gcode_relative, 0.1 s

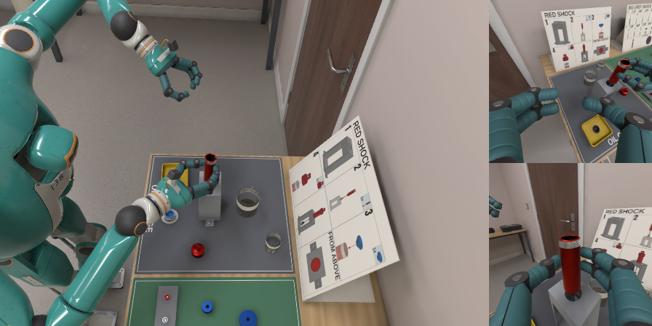R 516 -4 202, 68 73 -8, 73 -69 0, 23, tips 0 -20 145, 12 20 146, -12 20 146. L 466 198 275, 74 -36 -57, -43 -90 0, 30, tips 0 24 129, 12 -23 130, -12 -23 131. Base. Camera 543 -592 972, 7 62 -78, 100 -2 7

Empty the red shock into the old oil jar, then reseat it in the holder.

T1 G91 G1 X0.4 Y-0.3 Z-3.0 A-0.6 B0.4 C0.0 S8.0
T2 G91 G1 X0.0 Y0.0 Z0.0 A0.0 B0.0 C0.0 S30.6
